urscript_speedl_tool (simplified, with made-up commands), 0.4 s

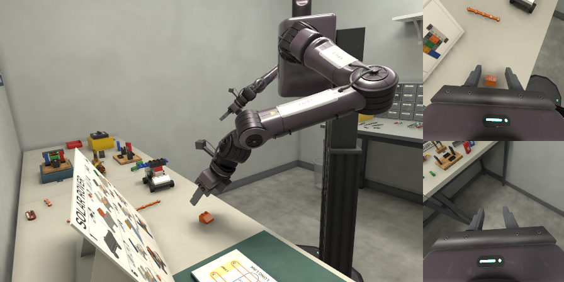R 51 264 1562, -74 64 19, 24 0 97, 42. L -53 358 735, -49 79 36, 58 0 81, 54. Base. Camera 1233, -1 25 97, 100 6 0

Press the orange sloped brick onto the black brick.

right: speedl(in_tool([0.000, -0.001, 0.000, 0.00, 0.00, 0.00]), a=5)
right: rq_move(159)
left: speedl(in_tool([-0.051, -0.007, 0.031, -0.08, -0.02, 0.09]), a=5)
left: rq_move(129)
set_base([0.000, 0.000, 0.000])
